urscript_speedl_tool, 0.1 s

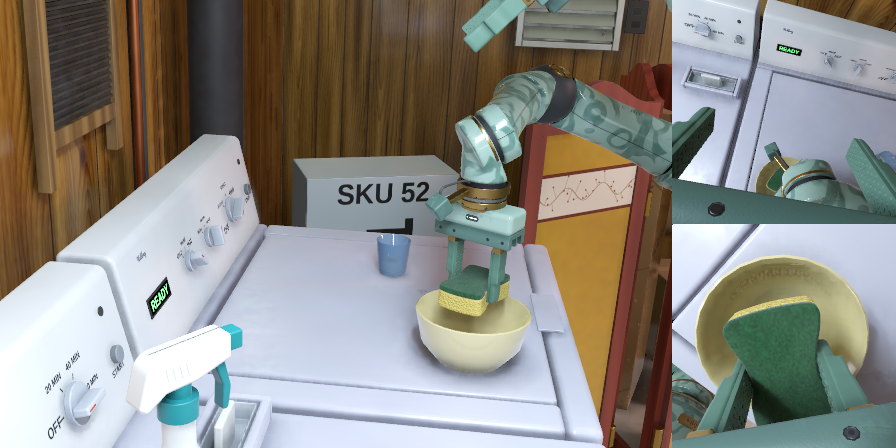R 204 460 1099, -1 100 1, -80 -1 60, 49. L 167 110 1033, -68 73 9, 12 0 99, 110. Camera 571, 1 32 95, 100 -3 0

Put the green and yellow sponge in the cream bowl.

speedl(in_tool([0.000, 0.000, 0.000, 0.00, 0.00, 0.00]), a=5) # right
rq_move(144) # right
speedl(in_tool([0.000, 0.000, 0.000, 0.00, 0.00, 0.00]), a=5) # left
rq_move(0) # left
